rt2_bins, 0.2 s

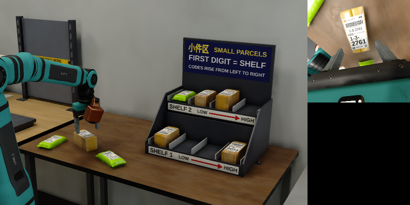R 465 108 94, 0 0 -100, 98 -22 0, 84. Camera -677 -1233 734, 73 62 -29, 65 -76 0

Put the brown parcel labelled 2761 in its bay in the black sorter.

0 129 127 114 128 128 128 59
